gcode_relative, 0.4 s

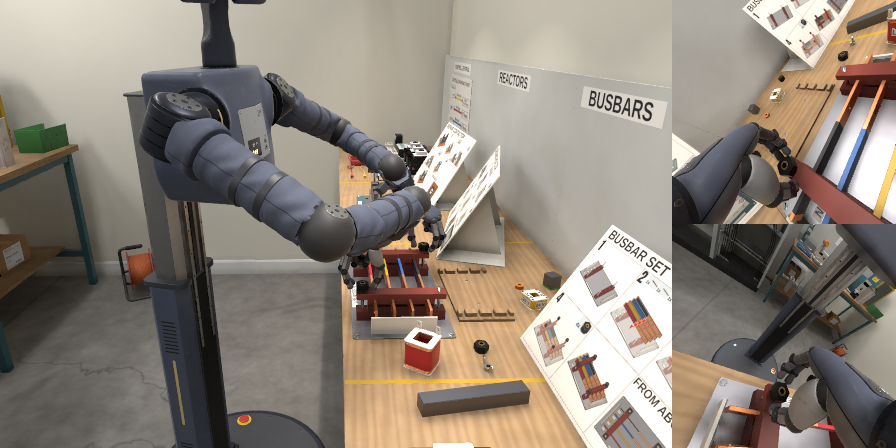R 364 -16 943, -1 0 -100, -100 1 1, 37, tips 15 21 124, 24 72 126, 6 72 125, -10 40 66, -21 39 60. L 479 241 941, 0 0 -100, -96 28 0, 36, tips 15 -21 125, 24 -72 125, 7 -72 126, -10 -41 66, -21 -39 60. Base. Camera 559 -986 1464, -24 90 -36, 97 25 -1

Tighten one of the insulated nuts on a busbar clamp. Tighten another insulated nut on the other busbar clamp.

T1 G91 G1 X-0.1 Y-0.5 Z0.4 A-0.2 B0.3 C7.4 S37.1
T2 G91 G1 X0.3 Y0.0 Z1.2 A-0.4 B-0.1 C27.2 S35.5
